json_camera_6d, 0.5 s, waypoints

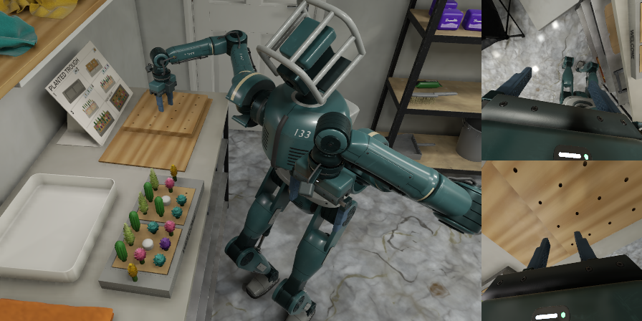R -306 -225 1505, -2 75 66, 51 -56 65, 48. L 162 107 805, -2 75 66, -68 -49 54, 110. Base. Camera 960, 2 -75 -66
{"right": {"position": [-0.306, -0.225, 1.505], "rotation": [-0.858, -0.350, 0.375, 0.513, -0.556, 0.654], "gripper": 0.048}, "left": {"position": [0.162, 0.107, 0.805], "rotation": [-0.729, 0.440, -0.524, -0.684, -0.492, 0.539], "gripper": 0.110}, "base": [0.000, 0.000, 0.000]}

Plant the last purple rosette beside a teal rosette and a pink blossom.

{"right": {"position": [-0.340, -0.347, 1.659], "rotation": [-0.548, -0.565, 0.617, 0.836, -0.354, 0.419], "gripper": 0.048}, "left": {"position": [0.162, 0.107, 0.805], "rotation": [-0.729, 0.440, -0.524, -0.684, -0.491, 0.540], "gripper": 0.110}, "base": [0.000, 0.000, 0.000]}
